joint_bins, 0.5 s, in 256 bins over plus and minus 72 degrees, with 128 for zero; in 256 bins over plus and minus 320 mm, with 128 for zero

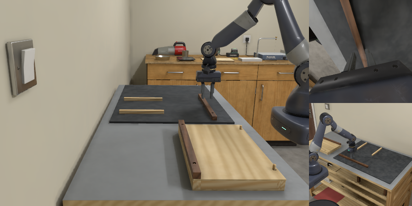R joints 25 34 96 0 50 -114, 440 -177 64, 0 0 -100, 100 -2 0, 30. Torso joints 514. Base. Camera 725 1182 409, -2 -96 -27, -100 2 1

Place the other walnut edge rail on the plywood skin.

128 133 129 128 123 128 70 128 128 128 128
